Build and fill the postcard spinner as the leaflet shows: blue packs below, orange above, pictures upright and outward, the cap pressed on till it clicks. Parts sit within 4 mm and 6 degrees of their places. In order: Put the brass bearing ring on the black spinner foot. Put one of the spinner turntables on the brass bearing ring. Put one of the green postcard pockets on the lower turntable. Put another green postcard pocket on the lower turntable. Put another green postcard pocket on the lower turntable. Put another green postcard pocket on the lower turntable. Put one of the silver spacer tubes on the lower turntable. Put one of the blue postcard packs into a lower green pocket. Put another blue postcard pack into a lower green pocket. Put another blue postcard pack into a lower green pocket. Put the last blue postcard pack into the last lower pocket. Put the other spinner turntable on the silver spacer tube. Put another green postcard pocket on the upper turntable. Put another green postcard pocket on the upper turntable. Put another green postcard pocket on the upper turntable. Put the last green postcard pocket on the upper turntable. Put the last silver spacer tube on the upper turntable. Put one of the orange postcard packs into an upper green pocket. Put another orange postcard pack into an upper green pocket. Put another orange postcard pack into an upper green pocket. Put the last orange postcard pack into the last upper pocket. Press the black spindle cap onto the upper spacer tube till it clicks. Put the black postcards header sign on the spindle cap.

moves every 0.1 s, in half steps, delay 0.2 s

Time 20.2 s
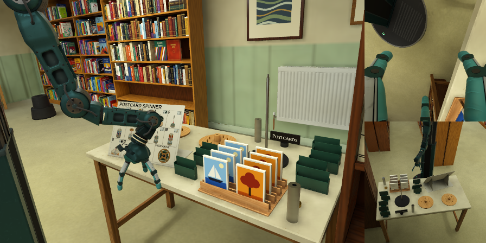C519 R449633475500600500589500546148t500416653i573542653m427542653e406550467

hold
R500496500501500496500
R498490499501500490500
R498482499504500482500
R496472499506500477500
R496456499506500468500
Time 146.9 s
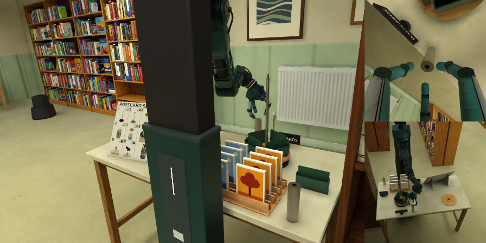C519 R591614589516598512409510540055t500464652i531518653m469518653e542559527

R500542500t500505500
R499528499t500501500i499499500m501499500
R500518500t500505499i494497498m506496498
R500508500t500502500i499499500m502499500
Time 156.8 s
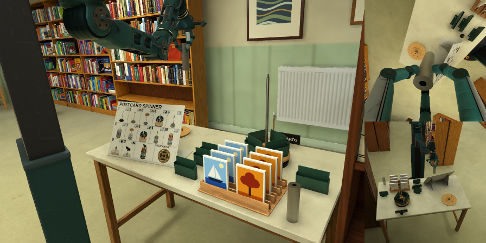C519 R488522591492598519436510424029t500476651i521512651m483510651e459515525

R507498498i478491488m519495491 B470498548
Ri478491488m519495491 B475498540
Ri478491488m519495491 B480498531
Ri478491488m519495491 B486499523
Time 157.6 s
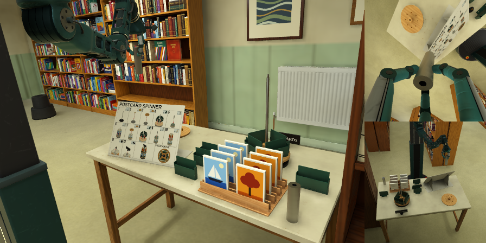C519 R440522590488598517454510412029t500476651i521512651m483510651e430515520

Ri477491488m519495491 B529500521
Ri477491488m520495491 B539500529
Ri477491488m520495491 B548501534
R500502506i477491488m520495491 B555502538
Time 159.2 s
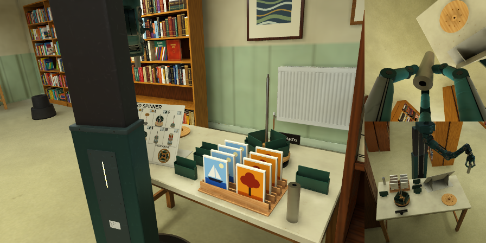C519 R427522667483598512486510402029t500476651i521512651m483510651e439515598

Ri477491487m520496490
Ri477491487m520496490
Ri477491487m520496490
Ri477491488m520496491
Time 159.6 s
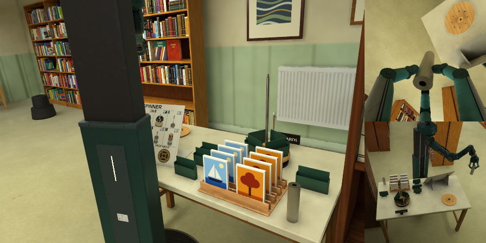C519 R425522673483598512488510401029t500476651i521512651m483510651e439515603

Ri477491488m520496491
Ri477491488m520496491
Ri477491488m520496491
Ri477491487m520496490
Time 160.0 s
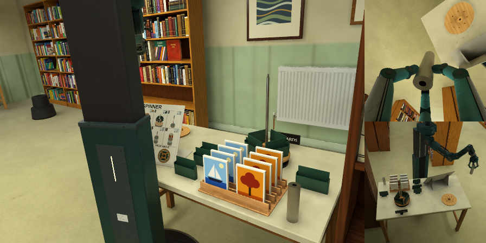C519 R425522672483598512488510401029t500476651i521512651m483510651e439515603

Ri477491487m520496490
Ri477491487m520496490
Ri477491488m520496491 B500500500
Ri477491488m520496491 E490500
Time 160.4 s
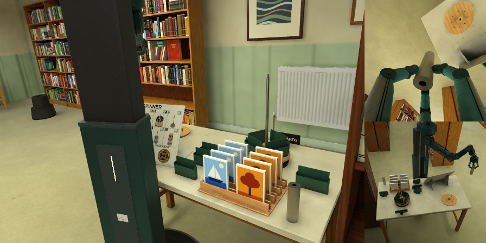C519 R425522672483598512488510401029t500476651i521512651m483510651e439515603

Ri477491488m520496491 E464500
Ri477491487m520496490 E431500
Ri477491487m520496490 E405500
Ri477491487m520496490 E398500
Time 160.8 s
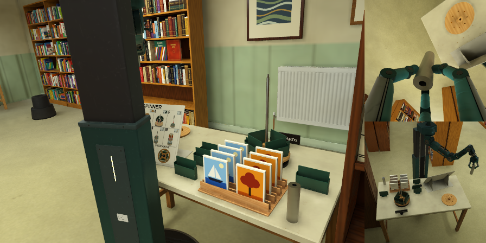C519 R425522672483598512488510401029t500476651i521512651m483510651e439515603

Ri477491488m520496491 E413500
Ri477491488m520496491 E444500
Ri477491488m520496491
Ri477491487m520496490
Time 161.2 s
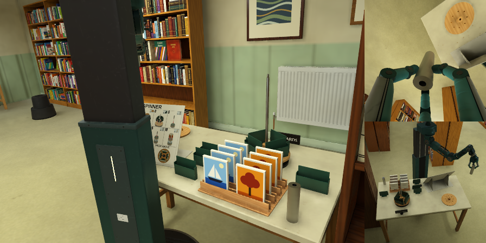C519 R425522672483598512488510401029t500476651i521512651m483510651e439515603

Ri477491487m520496490
Ri477491487m520496490
Ri477491488m520496491
Ri477491488m520496491
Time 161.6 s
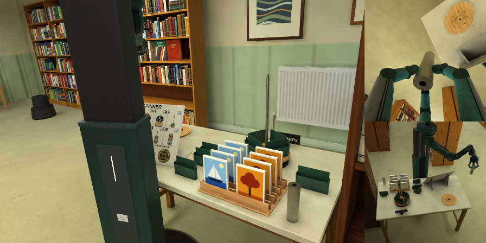C519 R425522672483598512488510401029t500476651i521512651m483510651e439515603

R504498498i477491488m520496491
R520496497500504500500i477491487m520496490
R541496495501506498500i476491487m520496490
R570496491500510497500i477491487m520496490
R591498487501514496500i477491488m520496491
R610496481501520496500i477491488m520496491
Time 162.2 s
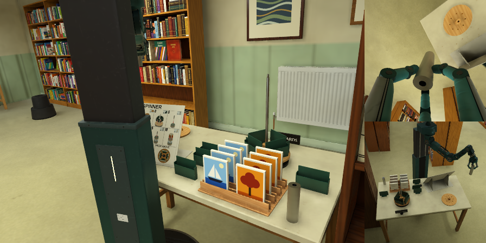C519 R436522671485598513482510402029t500476651i521512651m483510651e443516603

R622496474499522494500i477491488m520496491
R625496469501524496500i477491488m520496491
R622498464501524496500i476491487m520496490
R621498459500526497500i476491487m520496490
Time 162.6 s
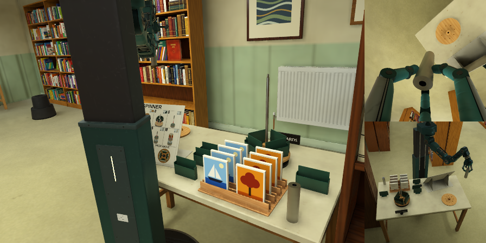C519 R458521666490598516469512406029t500476651i521512651m483510651e455520601

R620496456500528497500i477491488m520496491
R619498450501528498500i477491488m520496491
R617496446502530497500i477491488m520496491
R614496441502530497500i476491487m520496490
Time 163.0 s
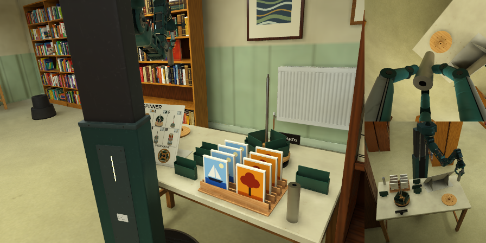C519 R483521657494598518451513414029t500476651i521512651m483510651e469523598

R610496439503530500500i476491487m520496490
R610496436503532500500i476491487m520496490
R609494433504532498500i477492488m520496491
R606494428502532497500i477492488m520496491
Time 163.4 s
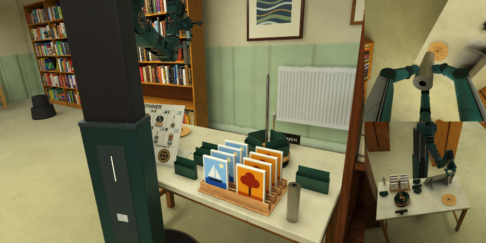C519 R507521645499598521433515427029t500476651i521512651m483510651e483525592

R602494426501532498500i477492488m520496491
R602492423504534498500i476491487m520496490
R599490421504534498500i476491487m520496490
R597490417502532497500i476491488m520496491
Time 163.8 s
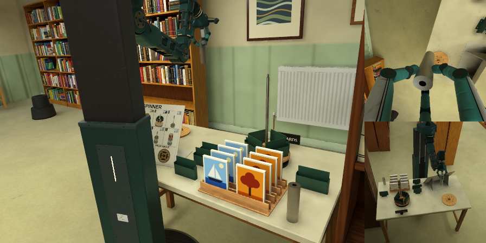C519 R530520629506597523418518445029t500476651i521512651m483510651e495527584

R595490413502532497500i477492488m520496491
R591490410502532497500i477492488m520496491
R587490407502532497500i476492488m520496491
R582490403502532497500i476491487m520496490
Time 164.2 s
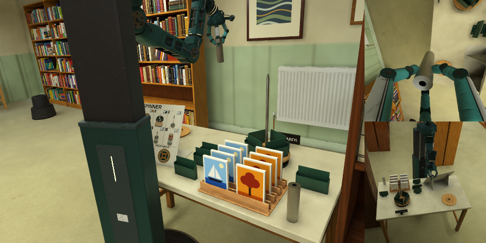C519 R550519611513597523408520467029t500476651i521512651m483510651e506526574

R578490401501532498500i476491487m520496490
R576492397501530498500i477492488m520496491
R571492394501530498500i477492488m520496491
R564494391500530500500i477492488m520496491
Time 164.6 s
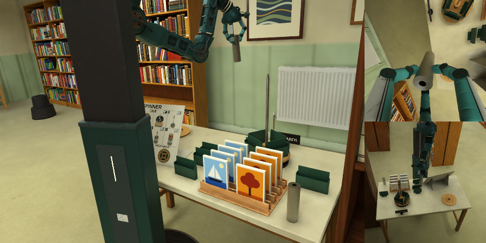C519 R567517590518596521403521488029t500476651i521512651m483510651e516525562

R558496389500530500500i476492488m520496491
R551500384499530502500i476492487m520496490
R544502381498530503500i476492487m520496490
R533508378498528506500i476492488m520496491
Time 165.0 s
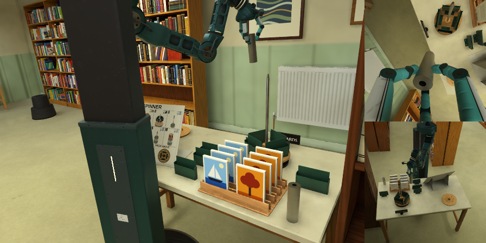C519 R580517567522596517403520510029t500476651i521512651m483510651e523524549

R525514380499526509500i477492488m520496491
R515516393500524510500i477492488m520496491
R507514411500520510500i476492488m520496491
R502510440500514507500i476492487m520496490
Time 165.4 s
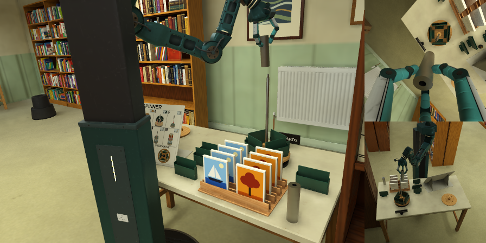C519 R586520542518598512405514529029t500476651i521512651m483510651e527524535

R498508462499510504500i476492487m520496490
R498504482i476492487m520496490
Ri476492488m520496491
Ri476492488m520496491
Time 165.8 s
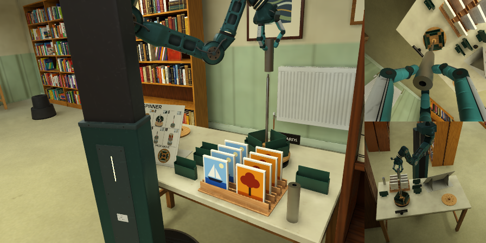C519 R586522532515598511407510536029t500476651i521512651m483510651e527524529

Ri476492488m520496491
Ri476492488m520496491
Ri476492487m520496490
R497496500i476492487m520496490
Ri476492488m520496491
R497496500i476492488m520496491
Ri476492488m520496491
Rt500511496i476492488m520496491
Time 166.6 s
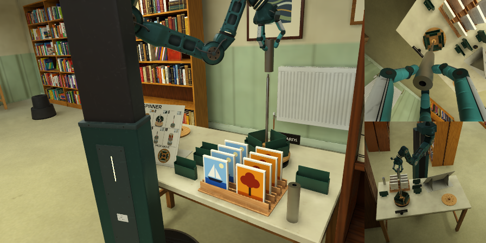C519 R586522532516598511407511536029t500476651i521512651m483510651e527524529

Ri476492487m520496490
R498498506i476492487m520496490
R499498514499500502500i476492487m520497490
R499498514498500503500i476492487m520497490
R499498509i476492487m520497490
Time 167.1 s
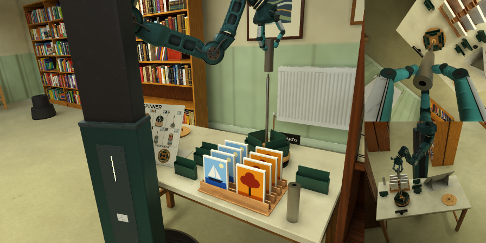C519 R586522533515598511407511536029t500475651i521512651m483510651e527524530

Ri476492487m520497491
Ri476492487m520497491
Rt500511495i476492487m520497491
Ri476492487m520497491
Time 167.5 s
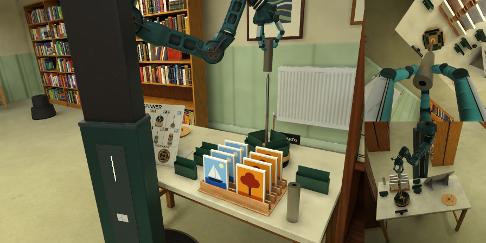C519 R586522535514599510407510536029t500475651i521512651m483510651e527523531

Ri476492487m520497491
R498502499498500499500i476492487m520497491
R498506499i476492487m520497491
R498510499500500497500i476492487m520497491
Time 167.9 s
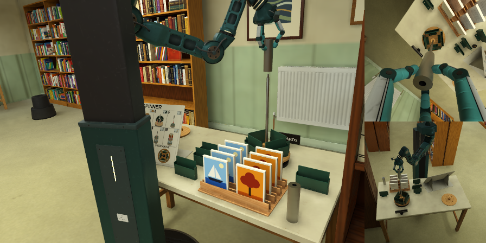C519 R586522534514598510407510536029t500475651i521512651m483510651e527524531

R498510499500500497500i476492487m520497491
R497508500i476492487m520497491
R497508500i476492487m520497491
R500510500i476492487m520497491
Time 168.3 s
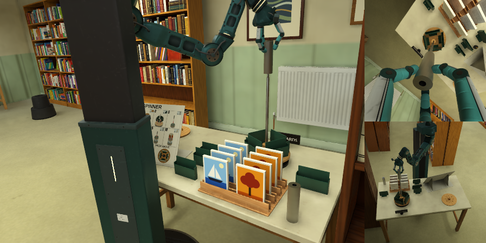C519 R586525534516598509407511536029t500476651i521512651m483510651e526526531

R500510500i476492487m520497491
R498510499i476492487m520497491
R498508499i476492487m520497491
R498508499i476492487m520497491
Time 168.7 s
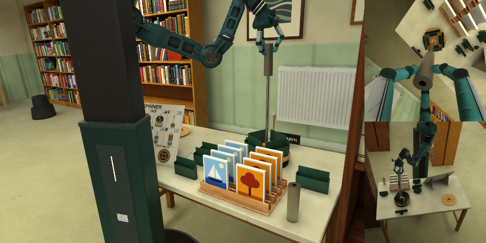C519 R586527534516598509407511536029t500476651i521512651m483510651e525528531

R497510500i476492487m520497491
R497508500i476492487m520497491
Ri476492487m520497491
R500498500i476492487m520497491
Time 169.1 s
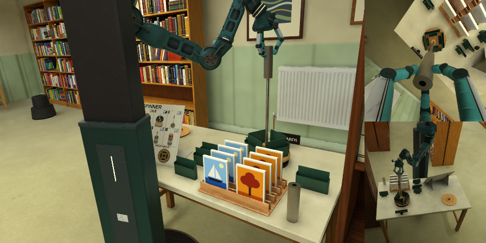C519 R586530534515598509407511536029t500476651i521512651m483510651e524530531

Ri476492487m520497491
Ri476492487m520497491
R498504499i476492487m520497491
R497520500i476492487m520497491
R497540500i476492487m520497491
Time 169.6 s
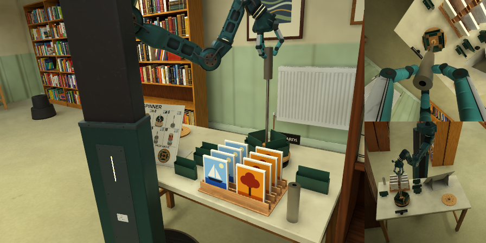C519 R586531534516598509407511536029t500475651i521512651m483510651e524530531

R499556502i476492487m520497491
R500564500i476492487m520497491
R498568499i476492487m520497491
R498562499i476492487m520497491
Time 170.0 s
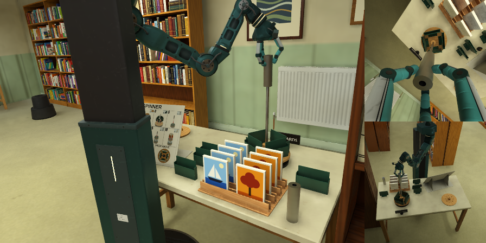C519 R586542534515598509407511536029t500475651i521512651m483510651e519538530

R498550499503500495500i476492487m520497491
R497542498510500490500i476492487m520497491
R495542496520500480500i476492488m520497492
R494544495524500473500i478493489m520497491
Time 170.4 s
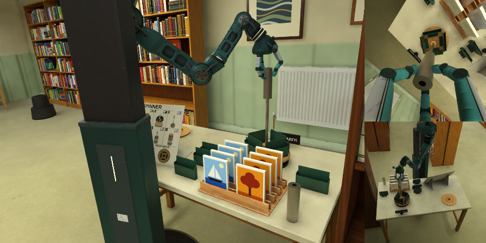C519 R586555534520597514408514536029t500475651i521512650m483510651e512546529

R494544495528498471500i478493489m521497490
R495544497525498476500i478494490m521496490
R497544498516500484500i479494491m522496489
R501550498507500490500t500514494i480494492m522495489
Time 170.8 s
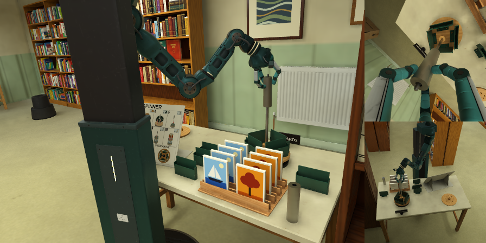C519 R585563534535589529410522538031t500473652i520511649m482510652e499558523

R503562500i481494492m521496490
R504574501502500497500t500516493i481495492m520495490
R504580501i481495493m520495490
R503582500t500517493i481495493m520495490
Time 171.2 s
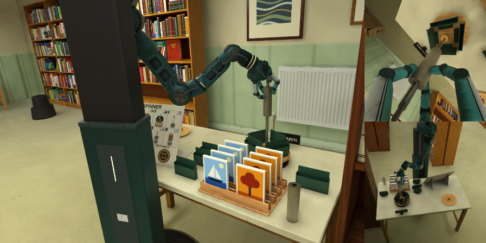C519 R585578534537587532411524539030t500471652i519511648m483510652e491563522

R502580501i481495493m520495490
R502580501i482495493m520495490
R502580501i482495493m520495490
R502570501i482495493m520495490
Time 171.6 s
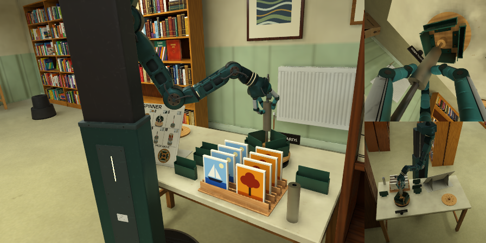C519 R585595534537587532411524539030t500472652i519511649m483510652e485566522

R502554501t500518492i482495493m520494490
R502534501i482495493m520494490
Ri483495494m520494490
R502502501i483495494m520494490
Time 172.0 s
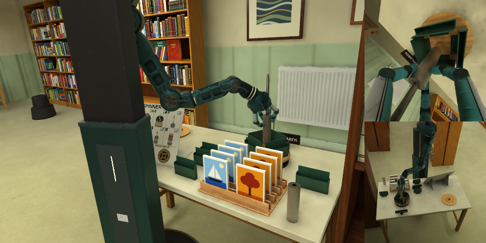C519 R585605534537587532411524539030t500472652i519511649m483510652e482567522

Ri483495494m520494490
Ri483495494m520494490
Ri484495494m519494490
R503502502t500519491i484495494m519493490
R503506502i484495495m519493490
R502508501i484496495m519493490
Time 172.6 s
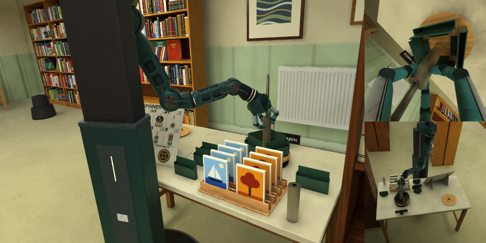C519 R585606534537587531411524539030t500472652i519511649m483510652e482567522

R502506501i484496495m519493490
Ri484496495m519493490
Rt500519491i485496495m519493490
Ri485496495m519493490
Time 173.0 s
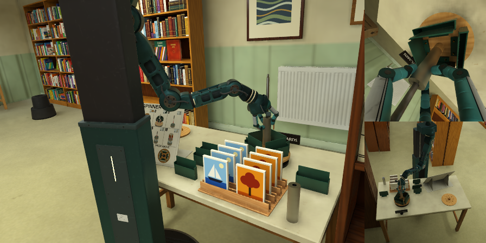C519 R585606534538587532411524539030t500472652i519511649m483510652e482567522

Ri485496495m519492490
R502506501t500512496i491497498m512495495
Rt500502499i498499500m502499499
R502504501t500499500i501500500m499500500
R502504501t500499500i501501500m499501500
Rt500498500i502501500m499501500
R500502500t500497500i502501500m498501500
R500498500t500494500i507504501m491505500
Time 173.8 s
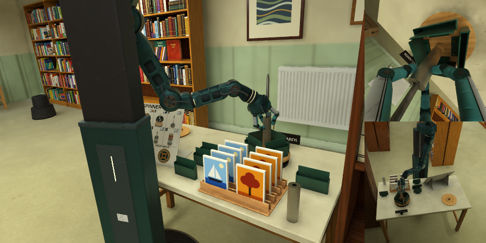C519 R585607534538587532411525539035t500470652i522512650m480511652e482567522

R500496500t500496500i510506502m489506500
Rt500498500i508505502m491505500
Ri504502502
hold
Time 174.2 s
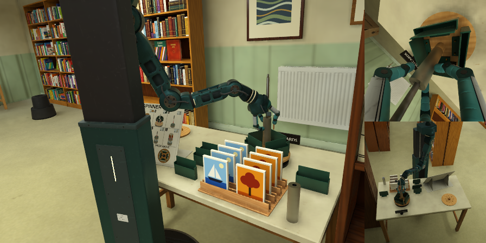C519 R585606534538587532411525539051t500465653i530517651m471517652e482567522

hold
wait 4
R500484500
R500466500
R500448500
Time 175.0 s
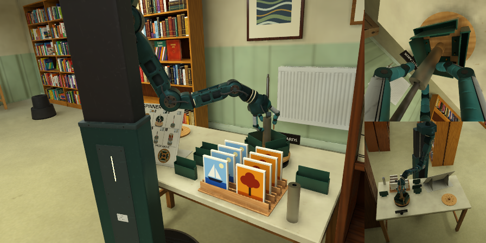C519 R585605534538587532411525539053t500465653i530518652m470518652e482567522

R498442499
R493456493
R482476484
R462492468
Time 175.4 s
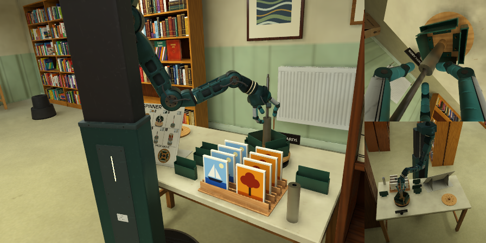C519 R585595533539587532411525539053t500465653i530517652m470518652e483567522

R444498455t500503500i498499500m502499500
R436498449503502500500t500505500i496498500m504498500
R437492455509506501500t500505500
R443484466521516505500t500505500i496498500m504498500
